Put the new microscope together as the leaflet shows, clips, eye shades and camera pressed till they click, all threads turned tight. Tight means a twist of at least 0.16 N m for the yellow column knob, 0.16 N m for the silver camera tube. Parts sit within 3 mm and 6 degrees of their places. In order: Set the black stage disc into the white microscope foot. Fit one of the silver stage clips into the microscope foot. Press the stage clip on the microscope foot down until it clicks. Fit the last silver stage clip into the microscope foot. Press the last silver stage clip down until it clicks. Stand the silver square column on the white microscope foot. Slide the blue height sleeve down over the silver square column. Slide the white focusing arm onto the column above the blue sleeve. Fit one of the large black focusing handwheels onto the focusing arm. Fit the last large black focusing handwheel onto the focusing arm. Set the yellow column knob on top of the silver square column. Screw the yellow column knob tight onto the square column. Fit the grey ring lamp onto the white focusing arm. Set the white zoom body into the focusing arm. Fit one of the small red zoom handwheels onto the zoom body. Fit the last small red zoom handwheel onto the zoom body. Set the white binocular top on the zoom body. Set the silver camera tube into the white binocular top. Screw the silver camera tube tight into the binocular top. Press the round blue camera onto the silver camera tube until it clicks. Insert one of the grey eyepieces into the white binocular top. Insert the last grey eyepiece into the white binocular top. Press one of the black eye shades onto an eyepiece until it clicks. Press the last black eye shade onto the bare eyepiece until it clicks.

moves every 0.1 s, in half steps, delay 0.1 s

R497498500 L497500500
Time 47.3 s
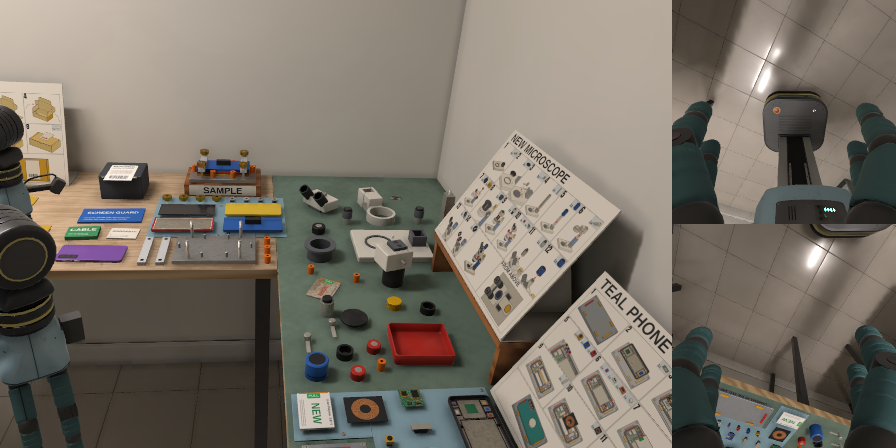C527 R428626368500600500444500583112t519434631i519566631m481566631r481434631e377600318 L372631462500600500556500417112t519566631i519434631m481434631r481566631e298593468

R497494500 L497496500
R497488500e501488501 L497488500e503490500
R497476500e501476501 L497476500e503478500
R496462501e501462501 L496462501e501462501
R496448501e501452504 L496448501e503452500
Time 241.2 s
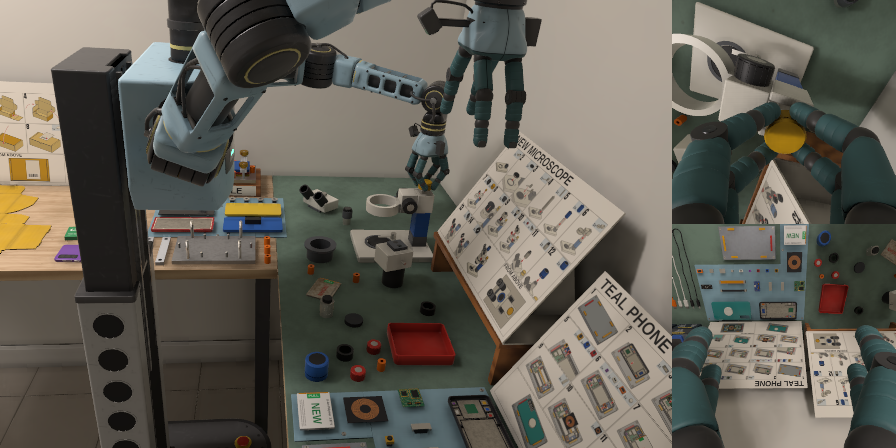C527 R549546421500600500487500599112t519434631i519566631m481566631r481434631e482521399 L568633576501600501594499533006t519512630i519489631m481489630r481514630e494569597

L497498500503648500500
L497498500503648500500
L497498500501648501500
L497498500501646501500e504496496
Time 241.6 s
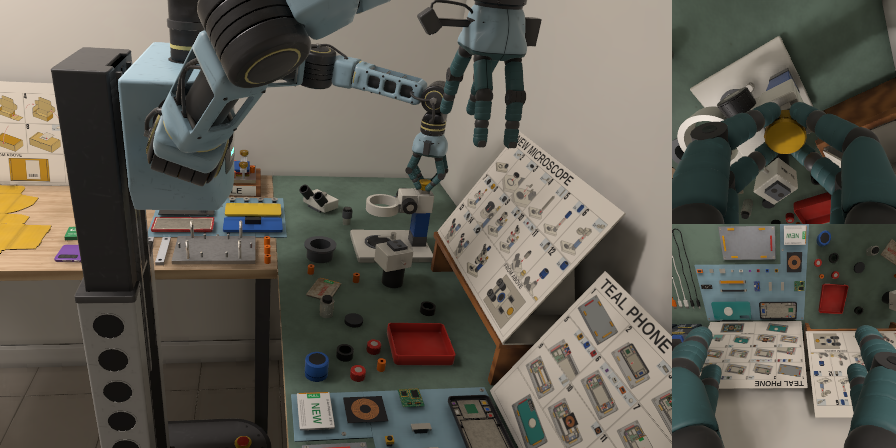C527 R549546421500600500487500599112t519434631i519566631m481566631r481434631e482521399 L568633576501600501584500446006t519512630i519489631m481489630r481514630e494570597

L499498499501646501500
L497498497503646500500
L496498499503648500500
L496498499503648500500
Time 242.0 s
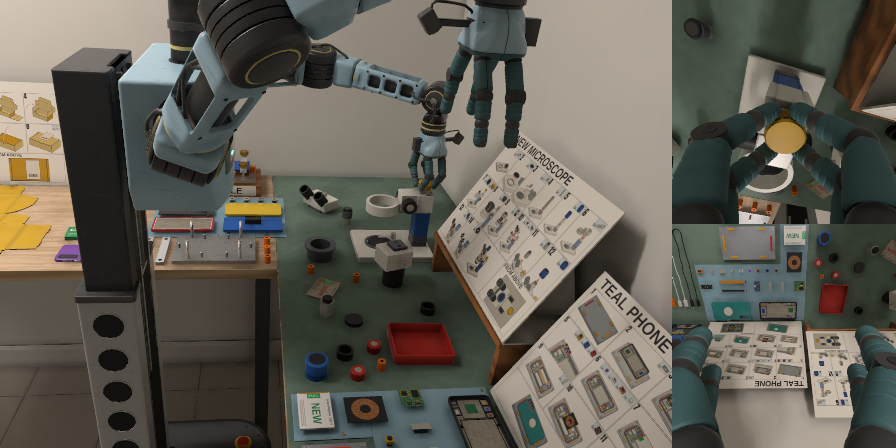C527 R549546421500600500487500599112t519434631i519566631m481566631r481434631e482521399 L568633576501600501528501404006t519512630i519490631m481488630r481513630e494569597

L497498500501642501500
L497498500501616501500
L496498501501588501500
L496498501501564501500
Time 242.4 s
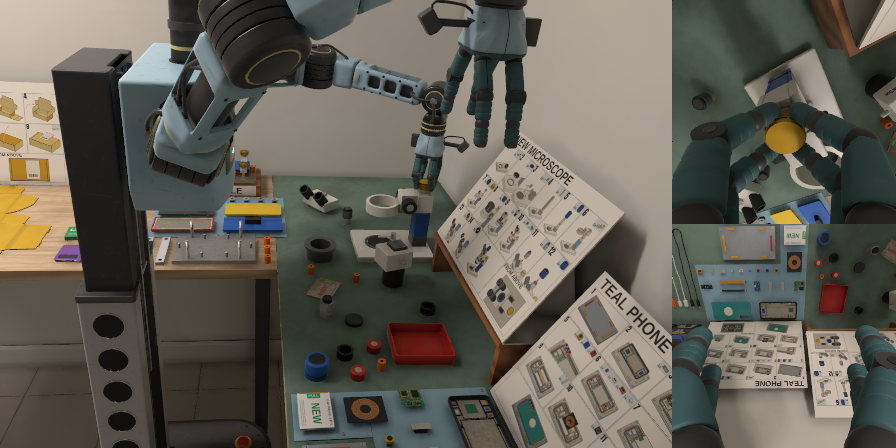C527 R549546421500600500487500599112t519434631i519566631m481566631r481434631e482521399 L568633576501600501457502410006t519511629i519489631m481490630r481514630e494570597

L496496499500554500500m500514493
L496496499500550500500
L496496499500548500500
L496496499500540500500
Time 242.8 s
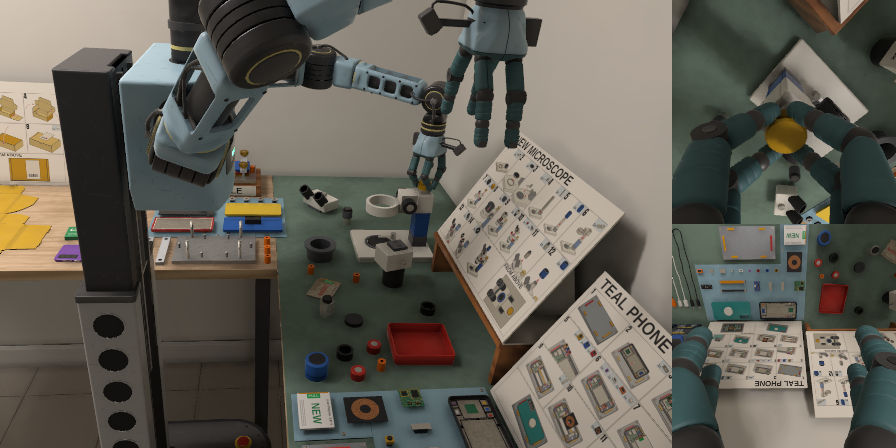C527 R550547421500600500487500599112t519434631i519566631m481566631r481434631e482521399 L568633576501600501432502427004t520510629i519489631m481492629r481512630e494570598

L496496499500530500500
L496498499500494500500
hold
hold
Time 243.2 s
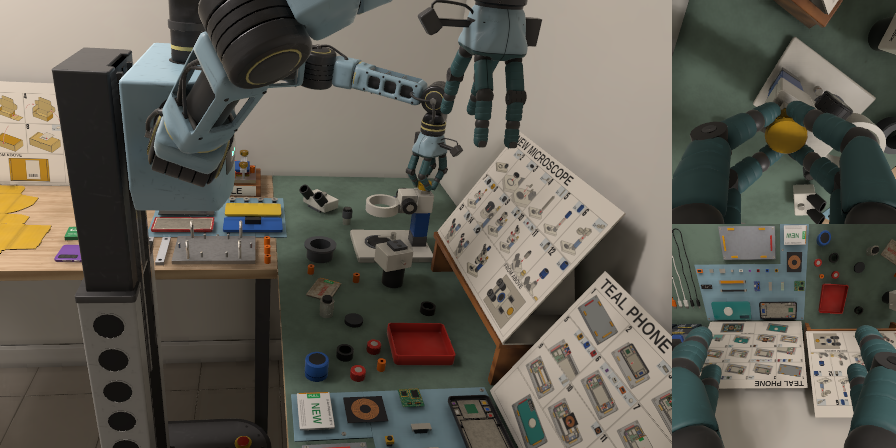C527 R550546421500600500487500599112t519434631i519566631m481566631r481434631e482521399 L568633576501600501424502434004t521510629i519489631m481493629r481512630e494570598

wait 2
Lt499495498i500513494m500509495r500490495
Lt500499500i500504499m500503499r500497499
Lt500501500i500499500m500499500r500501500
Lt500503500i500497500m500497500r500503500
Lt499506500i500494500m500493500r500505500
Lt499509501i500492500m500490501r500508501
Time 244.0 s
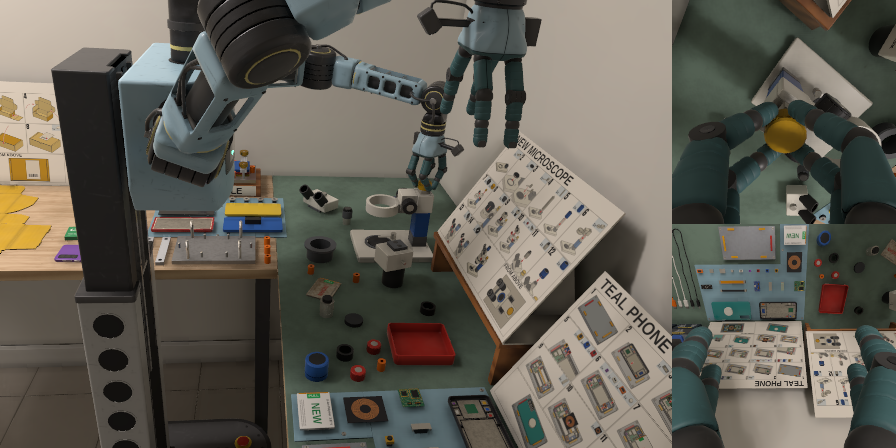C527 R549546421500600500487500599112t519434631i519566631m481566631r481434631e482521399 L568633576501600501427502431008t521511629i519487631m481490630r481513630e494570598

Lt499510502i500491500m500489501r500509501
Lt498505502i500493500m500490502r500504501
Lt498501501i500497500m500494501
Lt499499500i500501500m500499500
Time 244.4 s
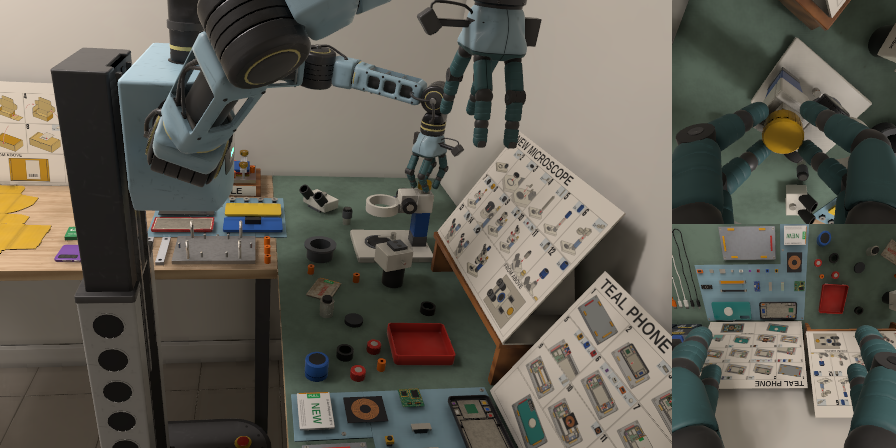C527 R549546421500600500487500599112t519434631i519566631m481566631r481434631e482521399 L568633576501600501427502431026t520521631i519479631m481480631r481521631e494570597

Lm500502500
hold
hold
L497476500t500508500i500493500m500493500r500507500
L494454500t500520500i500481500m500481500r500519500
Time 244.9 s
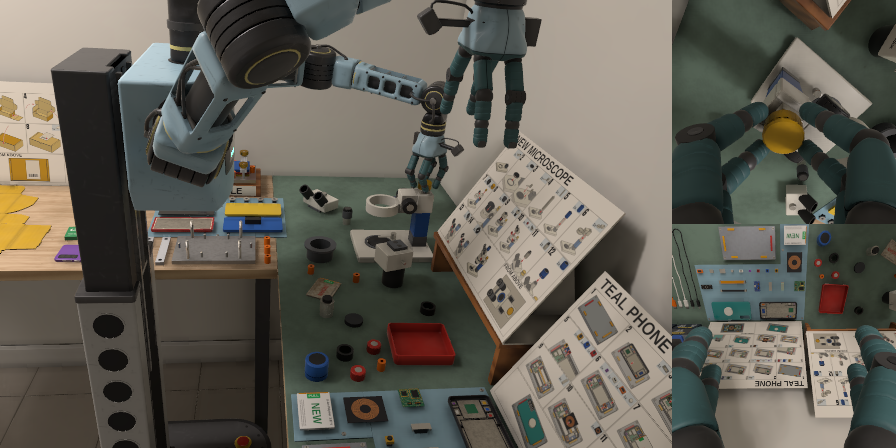C527 R549546421500600500487500599112t519434631i519566631m481566631r481434631e482521399 L568633576501600501427502431024t519520631i519480631m481480631r481520631e494570597

L480440497500502500500t500530500i500470500m500470500r500530500
L460444491500506500500t500527500i500472500m500472500r500528500
L428460484500512500500
L396480476500520500500r500510499
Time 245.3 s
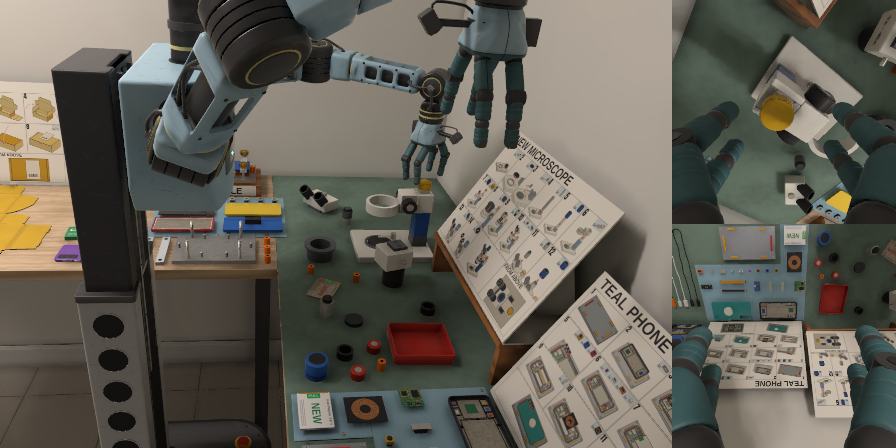C527 R549547421500600501487499599112t519434631i519566631m481566631r481434631e482521399 L565625575502600501426502433081t519550631i519452632m481452632r481548632e492567600

L369500469499528501500
L355518466500536503500
L350536465499542504500
L353554465499544504500
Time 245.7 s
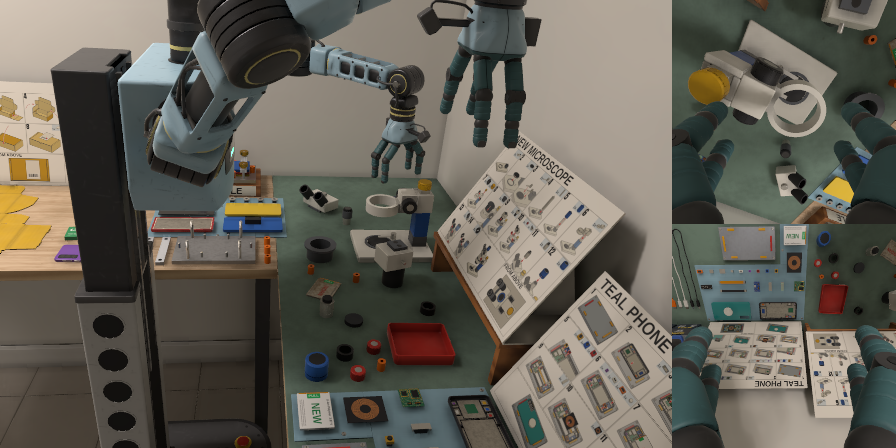C527 R549546421500600501487499599112t519434631i519566631m481566631r481434631e482521399 L546625570503600501417503445091t519554631i519447631m481446631r481554631e481566610

L360570466499546504500e439518540
L365584468499546504500
L372594469499544504500
L377598469499540504500
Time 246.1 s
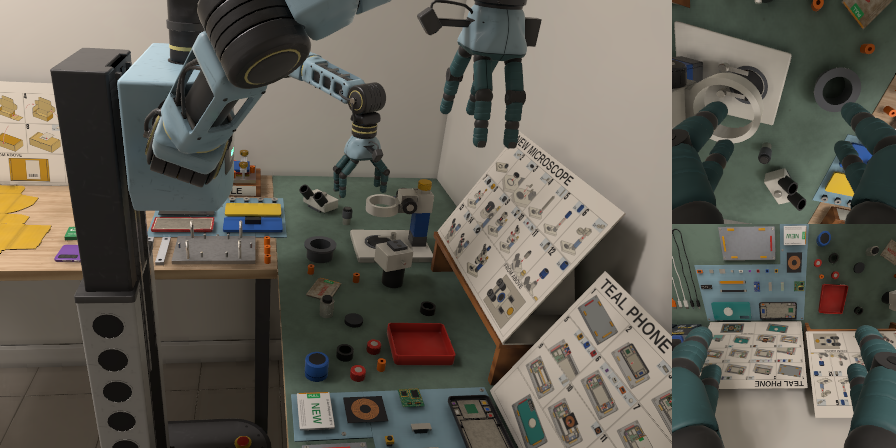C527 R549546421500600501488499599112t519434631i519566631m481566631r481434631e482521399 L524636565502600501406503467091t519554631i519446631m481446631r481554631e470569618

L391592472499532504500
L408582478499524504500
L436570484497516503500
L460560491
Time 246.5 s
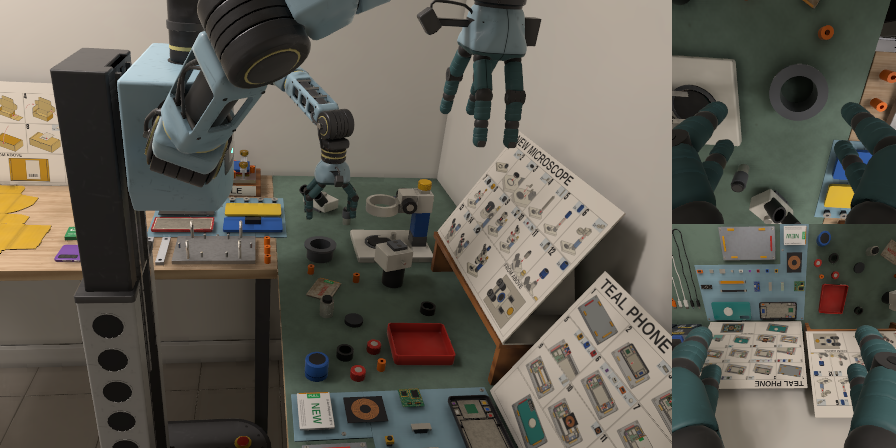C527 R549546421500600500487499599112t519434631i519566631m481566631r481434631e482521399 L508651561501600500401501484091t519554631i519446631m481446631r481554631e464574620

L479542496
L490522499500502500500
hold
hold
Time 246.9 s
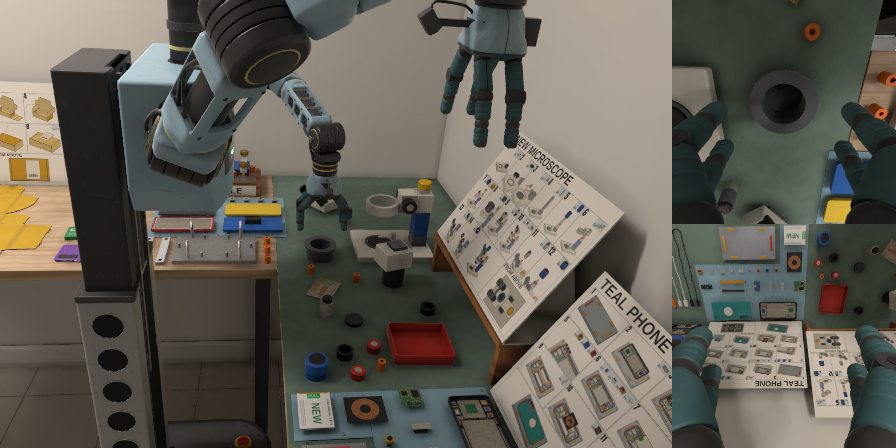C527 R549547421500600500487500599112t519434631i519566631m481566631r481434631e482521399 L504657560500600500401500487091t519554631i519446631m481446631r481554631e463577620

hold
L499520499
L500542500
L500556500
L500556500
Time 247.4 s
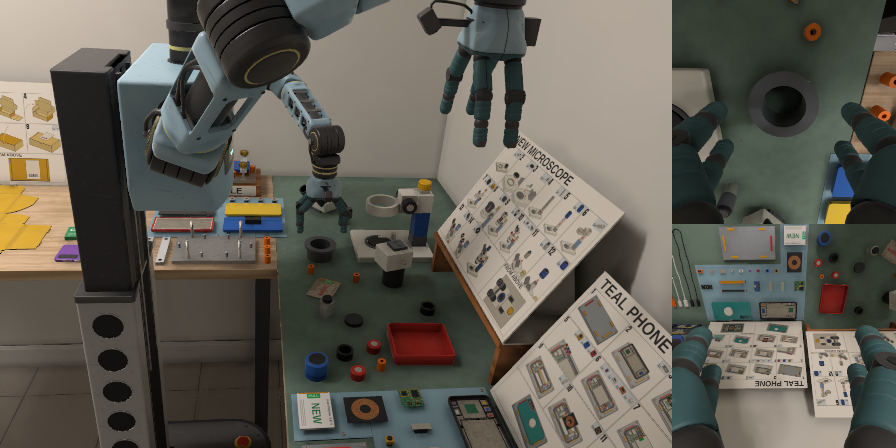C527 R549546421500600500487500599112t519434631i519566631m481566631r481434631e482521399 L504660560500600500401500487091t519554631i519446631m481446631r481554631e464578619

L499548499500500500500
L497538500
L497530500
L497522500e511500494
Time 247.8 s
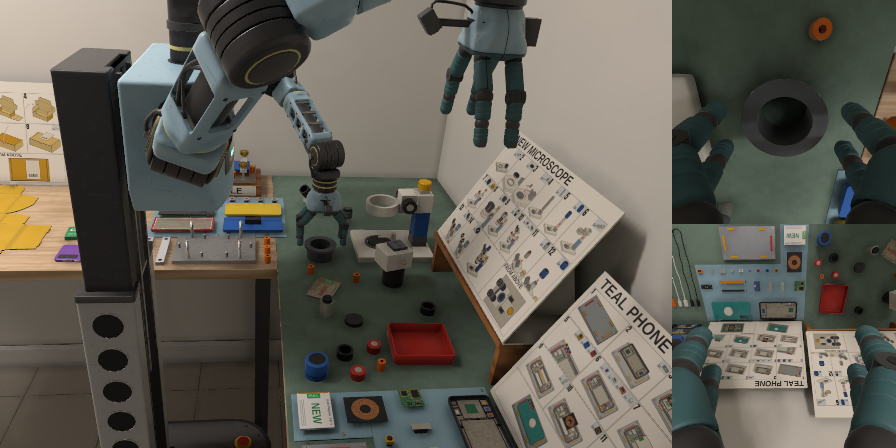C527 R549546421500600500487500599112t519434631i519566631m481566631r481434631e482521399 L505668560500600500401500487091t519554631i519446631m481446631r481554631e467581618

Le509502494
hold
hold
hold
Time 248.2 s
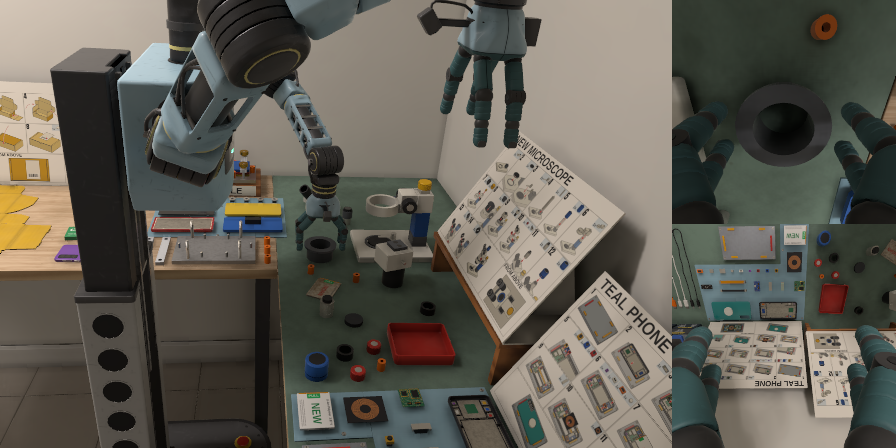C527 R549547421500600500487500599112t519434631i519566631m481566631r481434631e482521399 L504671560500600500401500487091t519554631i519446631m481446631r481554631e468582617

L499500501t500494500i500505500m500505500r500494500
Lt500488500i500511500m500511500r500487500
Lt500488500i500511500m500511500
Lt500490500i500511500m500511500r500489500
Lt500497500i500504500m500504500r500495500
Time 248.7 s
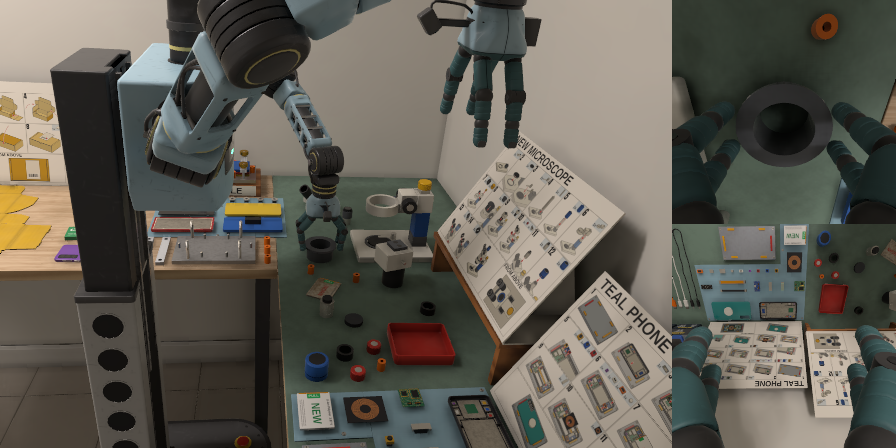C527 R549546421500600500487500599112t519434631i519566631m481566631r481434631e482521399 L505671560500600500401500487074t519544631i519454631m481454631r481545631e468582617

Lt500493500i500513500m500511500r500487500
Lt500487499i500522498m500520498r500478498
Lt500485498i500525497m500523497r500475497
hold
hold
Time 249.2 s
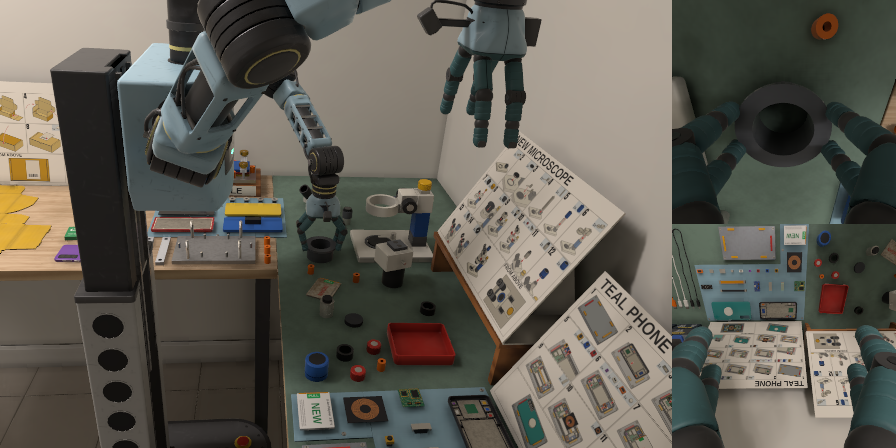C527 R549546421500600500487500599112t519434631i519566631m481566631r481434631e482521399 L505671560500600500401500487067t519540631i519457631m481459631r481541631e468582617

Lt499487499r500477497
Li500523497r500478497
Lt499488499m500520497
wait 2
L499474499i500522498m500520498r500479497
L501448499500498500500
L513420502500484500500
L527406504500466500500
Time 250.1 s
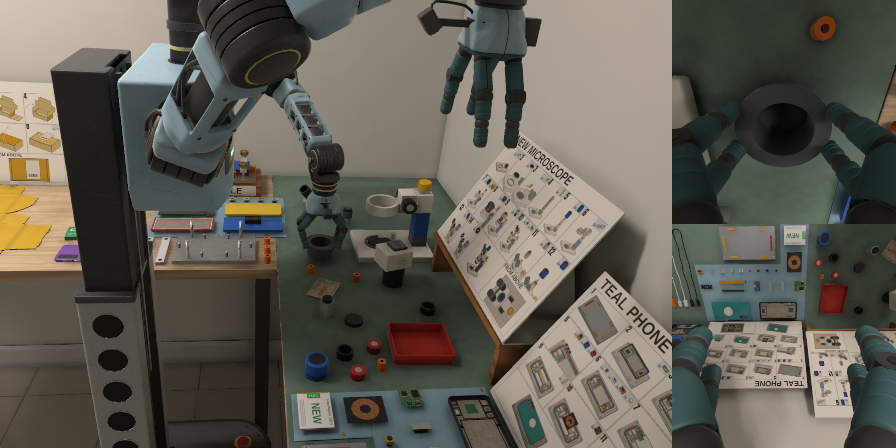C527 R549547421500600500487500599112t519434631i519566631m481566631r481434631e482521399 L505668560500600500401500487067t519540631i519457631m481459631r481541631e467581618

L545392506501444499500
L556384509501426499500
L562382509501414499500
L562384509499408499500e517464494
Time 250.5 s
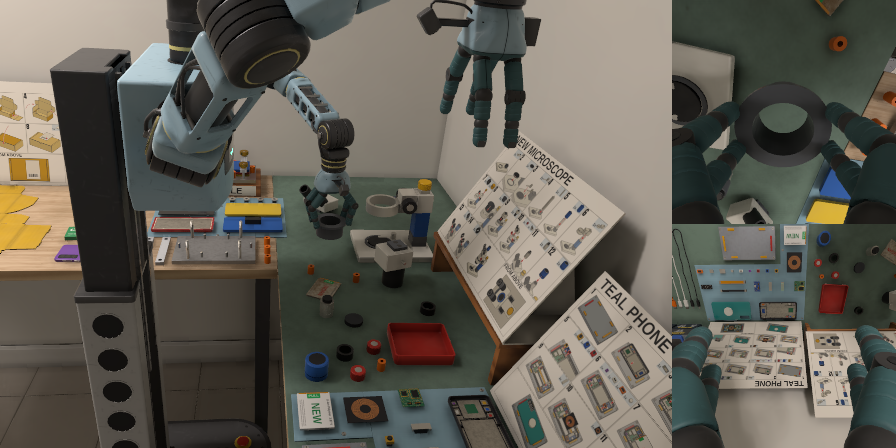C527 R549546421500600500487500599112t519434631i519566631m481566631r481434631e482521399 L511652561501600500407501463067t519540631i519457631m481459631r481541631e466576619

L566392513499406499500e523464492
L572400519499406499500e527468488
L586420533500406497500e531474483
L600442545500410497500e538484479
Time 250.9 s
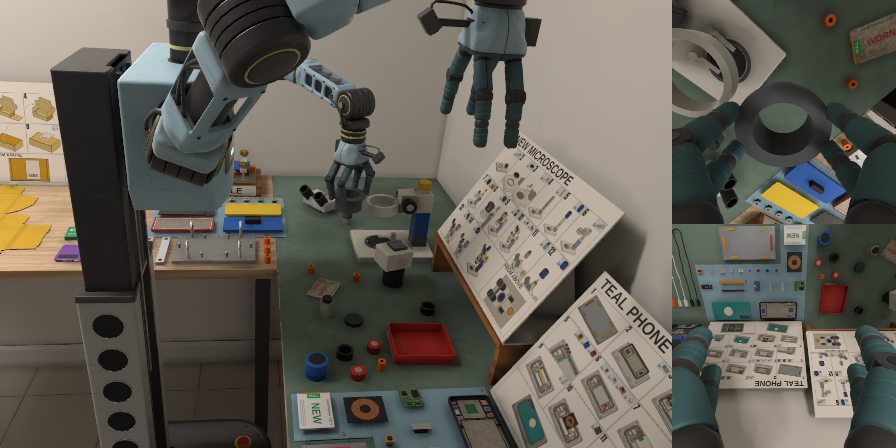C527 R549547421500600500487500599112t519434631i519566631m481566631r481434631e482521399 L522635563501600500437501422067t519540631i519457631m481459631r481541631e468570618

L601468552500424497500e536488479
L592490547500440497500
L563514533500462497500
L535530519
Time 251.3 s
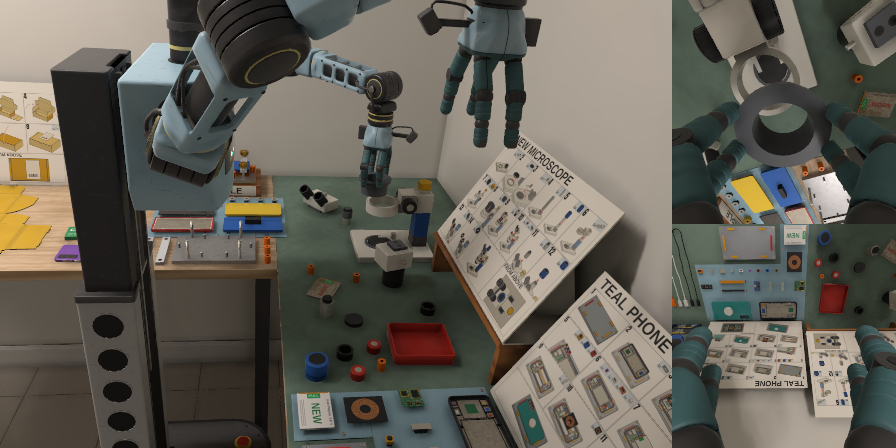C527 R549547421500600500487500599112t519434631i519566631m481566631r481434631e482521399 L537628570501600500477501403067t519540631i519457631m481459631r481541631e474568615

L513530510
hold
L499508501
hold
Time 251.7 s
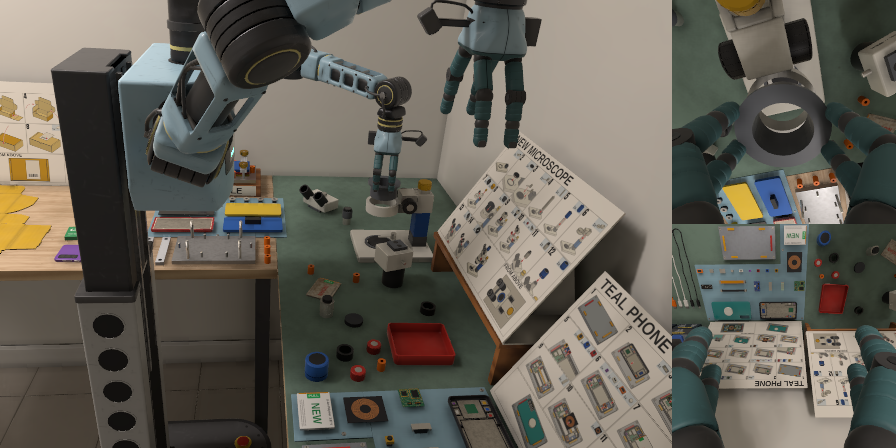C527 R549546421500600500487500599112t519434631i519566631m481566631r481434631e482521399 L542632573502600501486501401067t519540631i519457631m481459631r481541631e476569614

hold
hold
L497502500
L497506500
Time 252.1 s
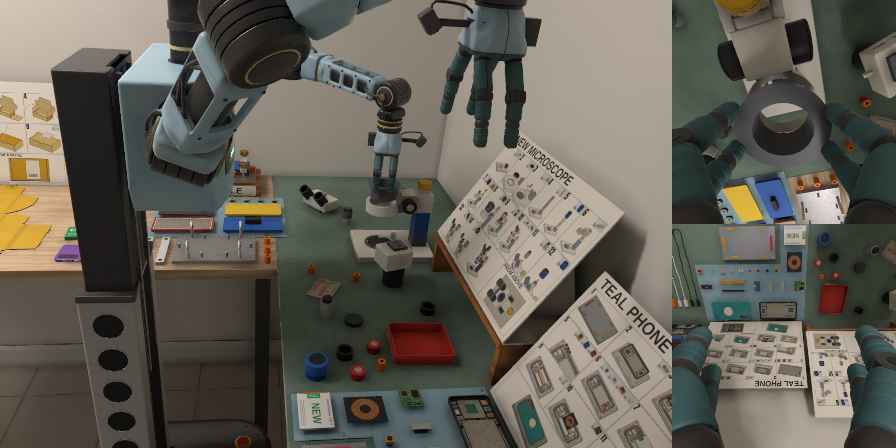C527 R549546421500600500487500599112t519434631i519566631m481566631r481434631e482521399 L542632573502600501486501401067t519540631i519457631m481459631r481541631e476570614

L499510501
L499512501
L499512501
L497510500
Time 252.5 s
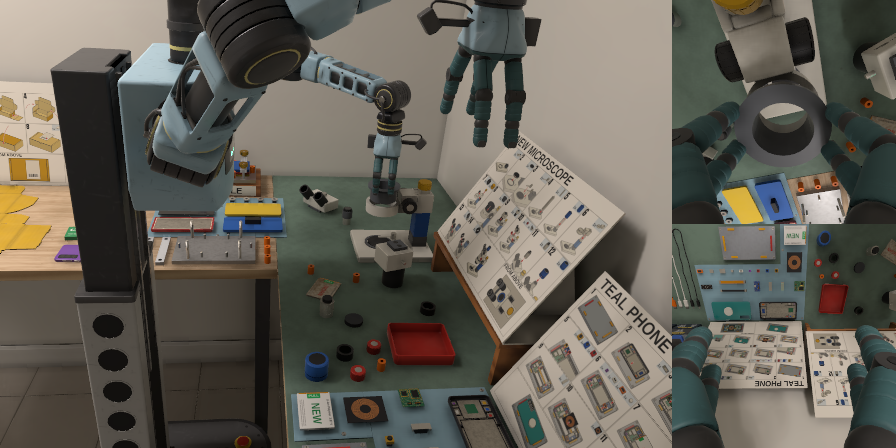C527 R549546421500600500487500599112t519434631i519566631m481566631r481434631e482521399 L542634573502600501486501401067t519540631i519457631m481459631r481541631e476570614

L497510500
L497510500
L499510499
L500512500
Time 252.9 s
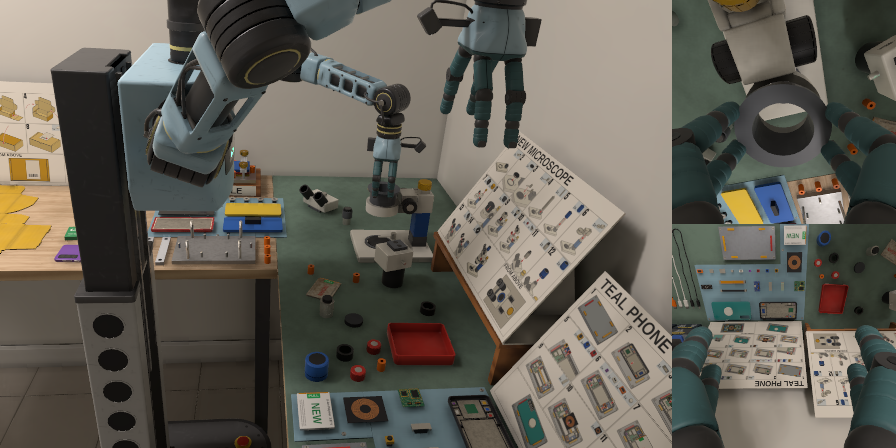C527 R549546421500600500487500599112t519434631i519566631m481566631r481434631e482521399 L542636573502600501486501401067t519540631i519457631m481459631r481541631e476571614

L500510500
hold
L497502500
hold
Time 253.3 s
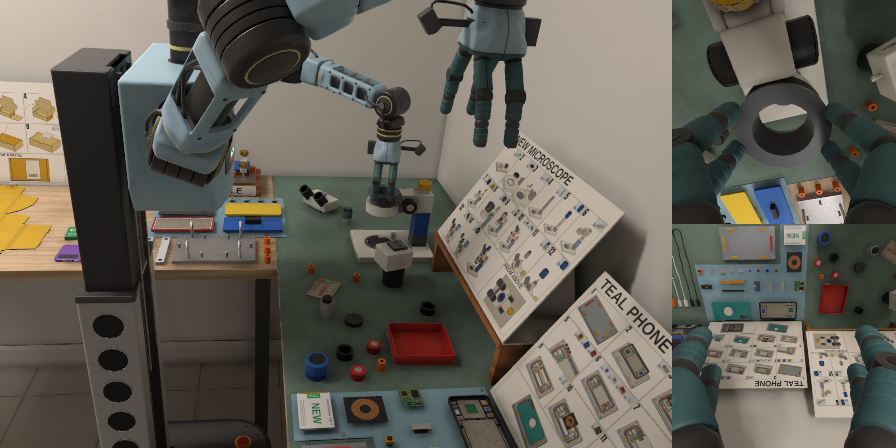C527 R549546421500600500487500599112t519434631i519566631m481566631r481434631e482521399 L542638573502600501486501401067t519540631i519457631m481459631r481541631e477571614

hold
L497500500
L499510501
L499522501
L499528501
L497526500
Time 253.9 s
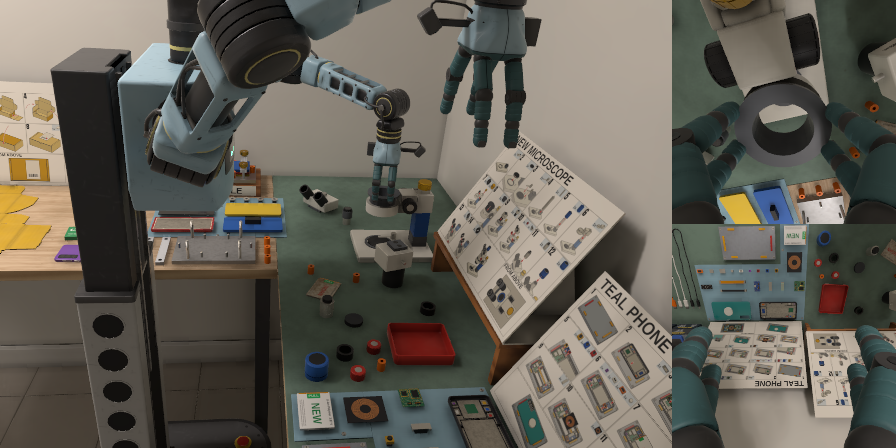C527 R549546421500600500487500599112t519434631i519566631m481566631r481434631e482521399 L542639573502600501486501401067t519540631i519457631m481459631r481541631e477572613

L497522500
L497516500
L497510500
L497506500
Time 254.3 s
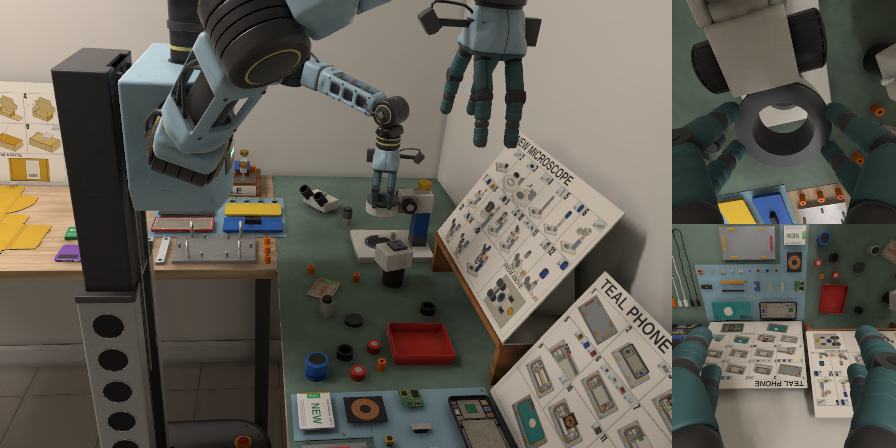C527 R549546421500600500487500599112t519434631i519566631m481566631r481434631e482521399 L542643573502600501486501401067t519540631i519457631m481459631r481541631e477573613

hold
hold
L500502500t500491500i500516499m500515499r500485499
Lt500497500i500505500m500505500r500495500
Lt500501500i500499500m500499500r500501500
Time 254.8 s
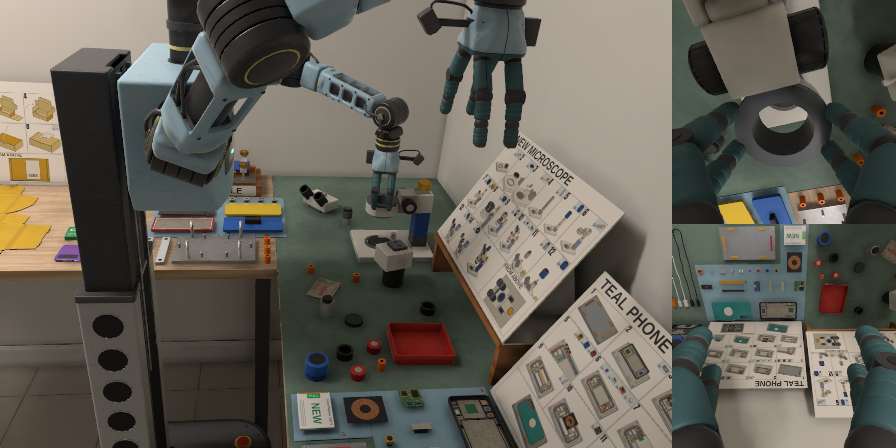C527 R549546421500600500487500599112t519434631i519566631m481566631r481434631e482521399 L542644573503600501486501401067t519540631i519457631m481458631r481541631e477574613

Lt500503500i500497500m500497500r500503500
Lt500505500i500495500m500495500r500505500
Lt500510500i500491500m500491500r500509500
Lt499509500m500491500
L497498500t499505500i500498500m500495500r500504500
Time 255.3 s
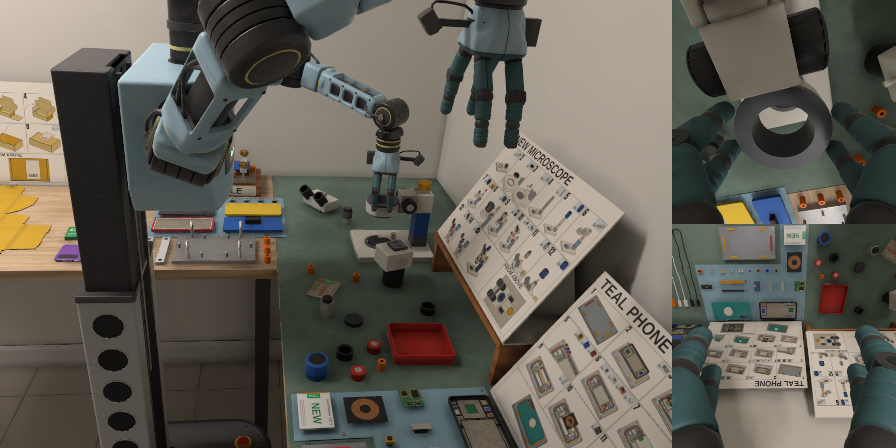C527 R549547421500600500487500599112t519434631i519566631m481566631r481434631e482521399 L543644573502600501486501401082t519548631i519450631m481452631r481548631e477574613

Lm500499500
Lt500499500m500501500
hold
Lm500501500
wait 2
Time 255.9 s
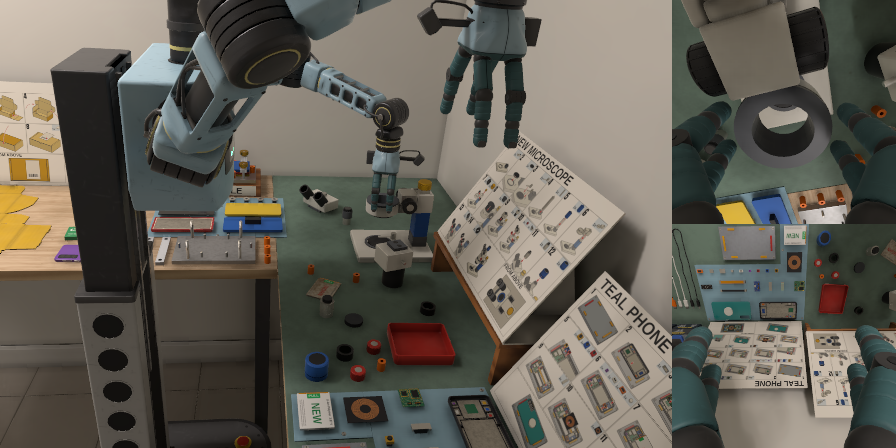C527 R549546421500600500487500599112t519434631i519566631m481566631r481434631e482521399 L542644573502600501486501401085t519550631i519450631m481449631r481550631e477574613

L497476500
L496454496
L497442480500494500500
L500446458500488500500
L506470421499472501500
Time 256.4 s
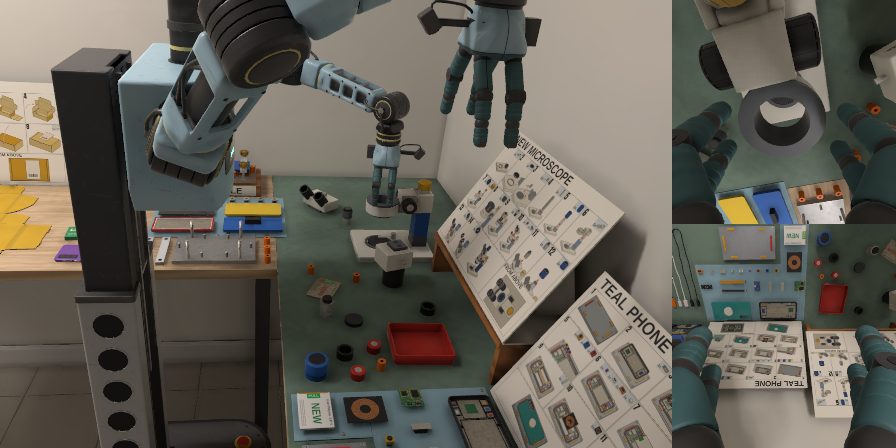C527 R549546421500600500487500599112t519434631i519566631m481566631r481434631e482521399 L542639572503600501486501401085t519550631i519450631m481449631r481550631e477572613

L512492387499454501500
L515512362500438503500e581506423
Re503500503 L518520350499430501500e586508410
L515520356499436501500
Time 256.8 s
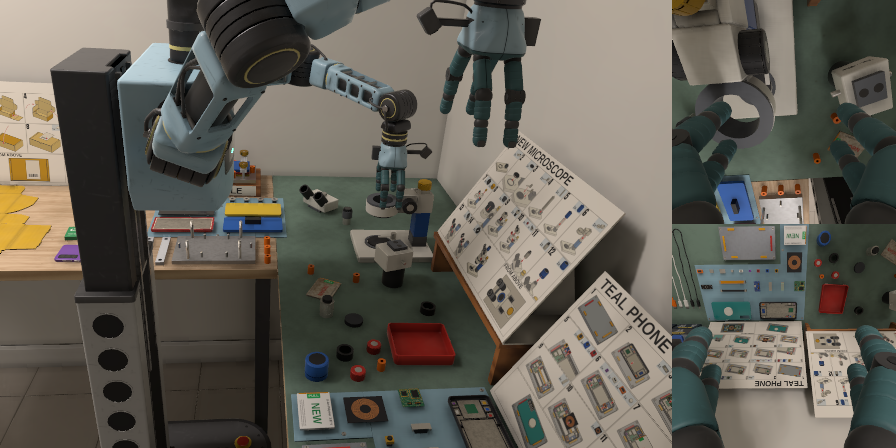C527 R549546421500600500487500599112t519434631i519566631m481566631r481434631e482521399 L544636557501600501508501400085t519550631i519450631m481449631r481550631e486572607

L512522373499448501500
L506530410497466500500
L503538443497480500500
L500534475
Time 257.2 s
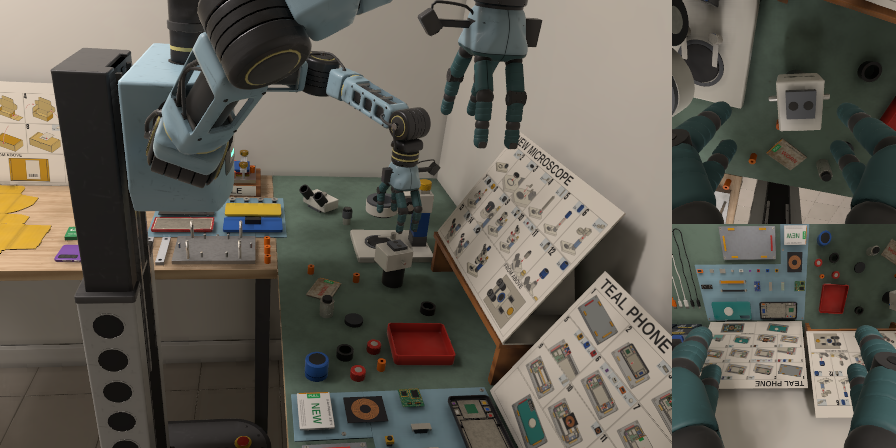C527 R549547420500600501487499599112t519434631i519566631m481566631r481434631e482521399 L547640536500600501538501407085t519550631i519450631m481449631r481550631e497574593

hold
hold
hold
hold
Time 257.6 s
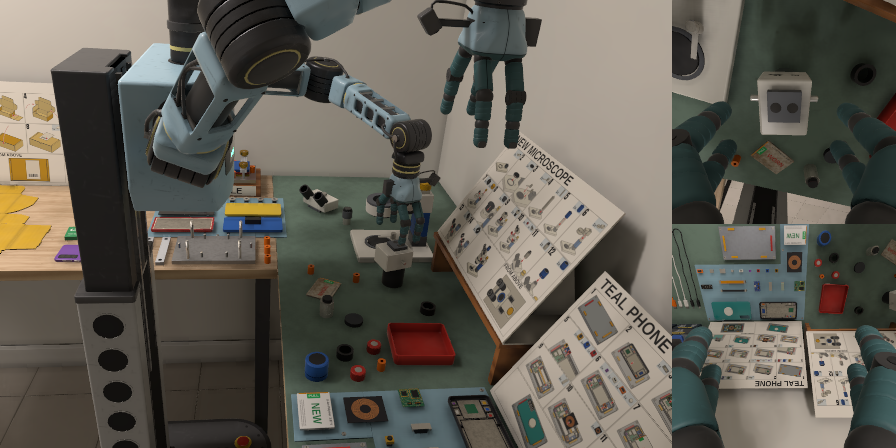C527 R549546421500600500487500599112t519434631i519566631m481566631r481434631e482521399 L548644533500600500542500409085t519550631i519450631m481449631r481550631e498576590

L496520501t500496500i500504500m500505500r500496500
L496540501500502500500t500492501i500510501m500511501r500489501
L496554501t500496500i500504500m500504500r500496500
L499556501t500491500i500512500m500512500r500488500
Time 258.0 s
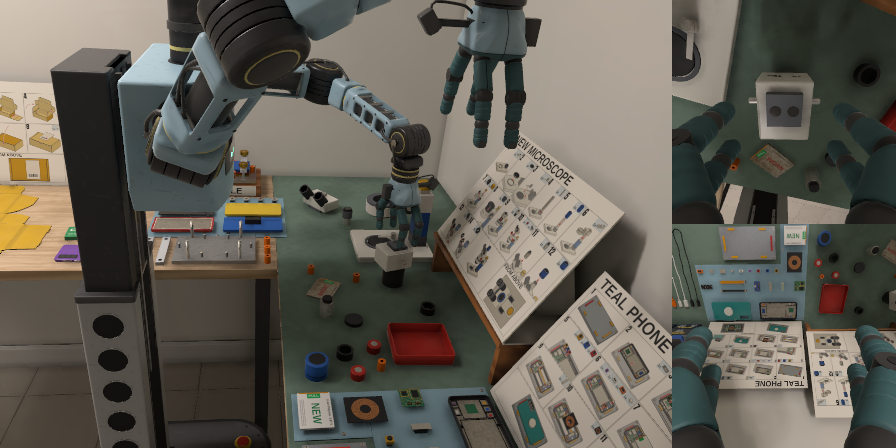C527 R549547420500600501487499599112t519434631i519566631m481566631r481434631e482521399 L548648533500600500541500409075t519546631i519455632m481455632r481545632e498577590

L497548500t500501499i500498499m500498499r500502499
L497538500t500502500
L496530501
L497522503m500497500
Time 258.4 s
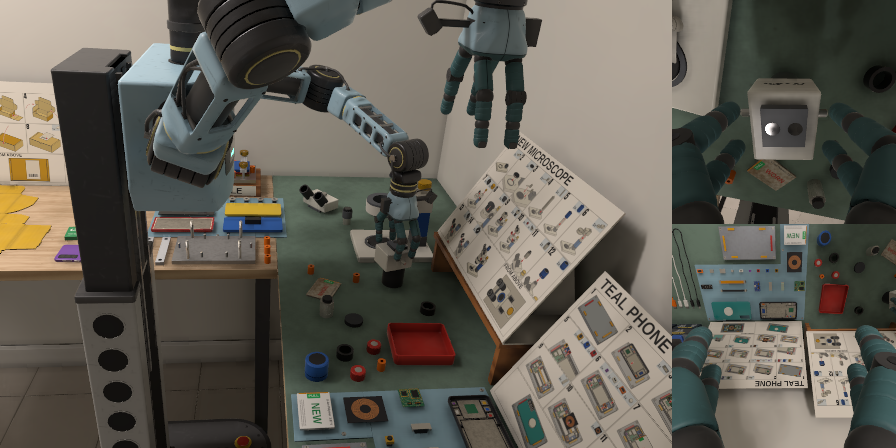C527 R549547420500600500487499599112t519434631i519566631m481566631r481434631e482521399 L547656533499600500541501409073t519545631i519456631m481456631r481544631e498581588

L497514503i500499500
hold
hold
hold
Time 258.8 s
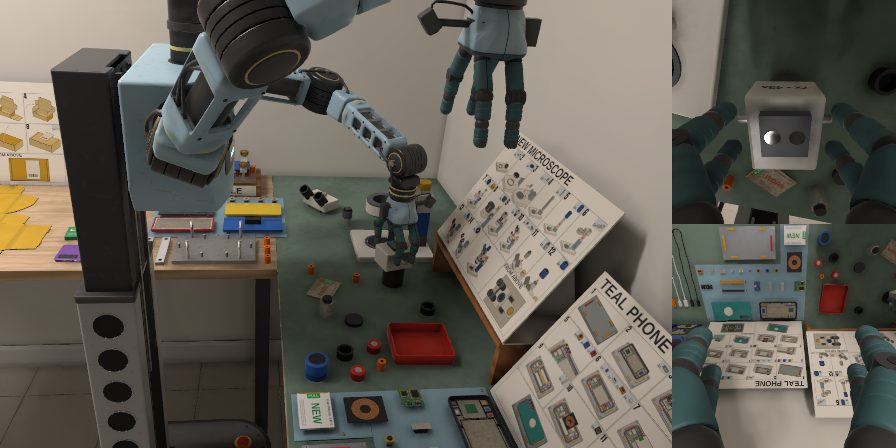C527 R549547420500600501487499599112t519434631i519566631m481566631r481434631e482521399 L547658533500600500541500409076t519546631i519454631m481454631r481546631e498582588

hold
Lt500489500i500512500m500512500r500487500
hold
Lt500489500i500512500m500512500r500488500
Lt500498500i500503500m500503500r500497500
Lt500490499i500515498m500515498r500484498
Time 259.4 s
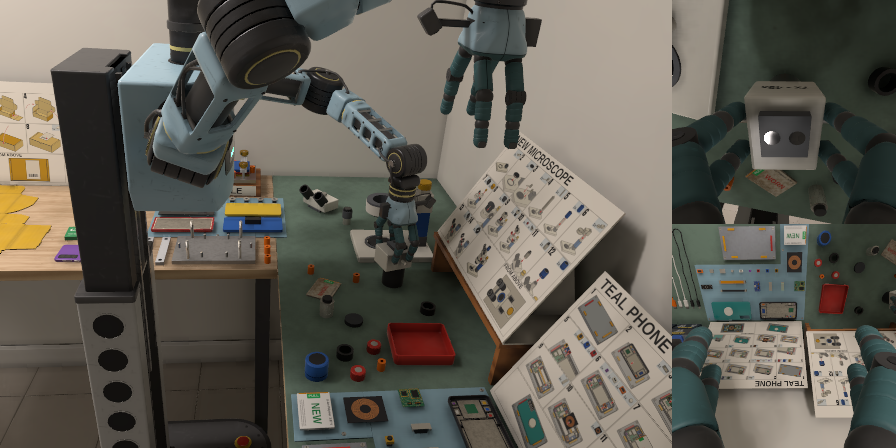C527 R549547420500600501487499599112t519434631i519566631m481566631r481434631e482521399 L547658533500600500541500409056t519536631i519464631m481464631r481536631e498582588

Lt500481496i500529493m500528493r500470493
Lt500476494i500536489m500535489r500463488
hold
Lt500478494i500534489r500465488
Lt500480495i500533489m500533489r500466489
Lm500532490r500467490
Lt500481495i500532490r500468490
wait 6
L500474503
L499450504499498499500
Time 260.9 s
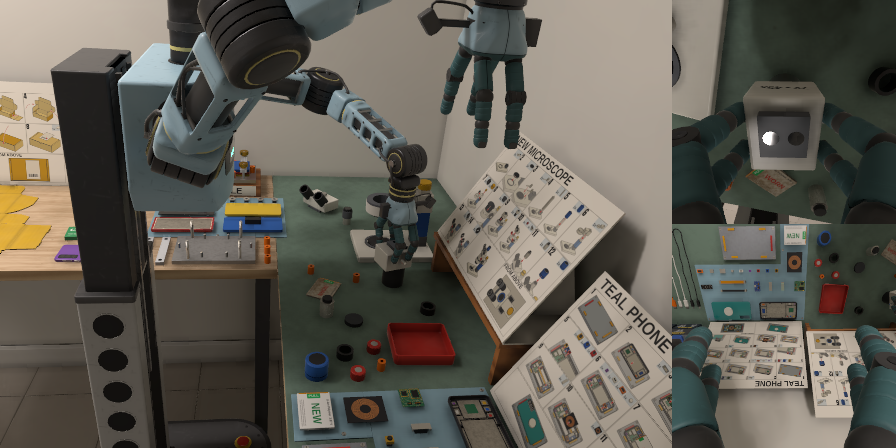C527 R549547420500600501487499599112t519434631i519566631m481566631r481434631e482521399 L547658533500600500541500409052t519534630i519466631m481466631r481534631e498582588

L497430511500480497500
L496422518500460497500
L494426525501444499500
L494432528500436500500
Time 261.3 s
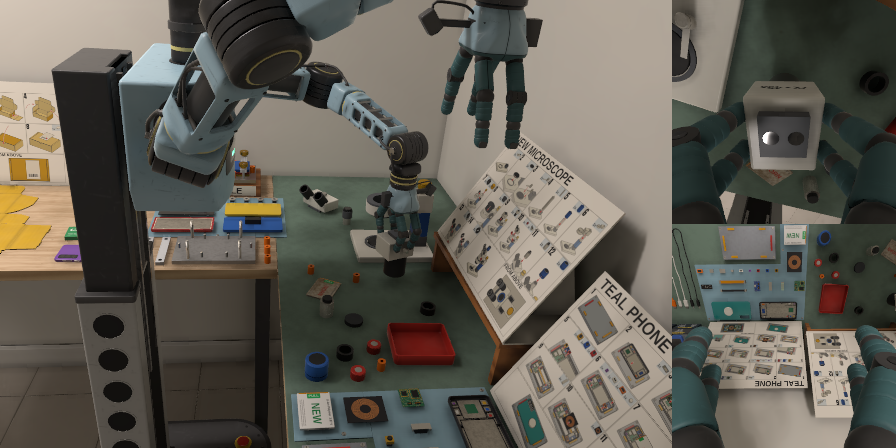C527 R550547421500600500487499599112t519434631i519566631m481566631r481434631e482521399 L547650534501600500548500413052t519534630i519466631m481466631r481534631e497578591

L494442531500434500500
L496448530499432499500
L496452527499432499500
L494456525500432500500
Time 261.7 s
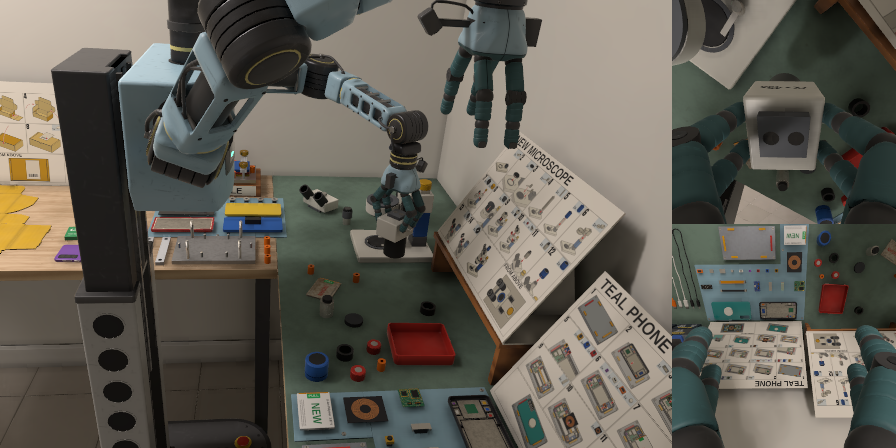C527 R549547421500600501487499599112t519434631i519566631m481566631r481434631e482521399 L547640539501600500576499435052t519534630i519466631m481466631r481534631e495575595

L496456524500432500500
L496458524500432500500e490478515
L494458523499432499500
L494460523499432499500
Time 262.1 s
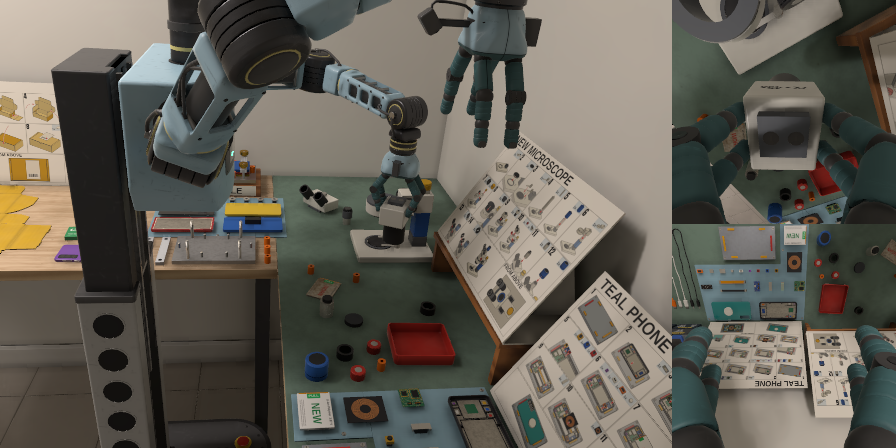C527 R549547421500600501487499599112t519434631i519566631m481566631r481434631e482521399 L546634543501600500595499468052t519534630i519466631m481466631r481534631e493572598

L494460523499432499500
L494460523500432500500
L494460523500432500500
L496462521500432500500
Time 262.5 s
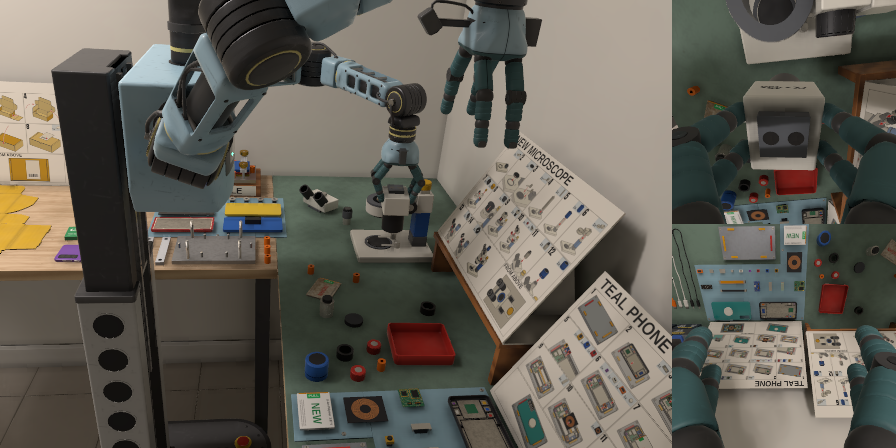C527 R549546421500600500488499599112t519434631i519566631m481566631r481434631e482522399 L546628546502600500600498506052t519534630i519466631m481466631r481534631e491569601

L497462523499434499500
L496462524499434499500
L494464525497432500500
L493464527497432500500
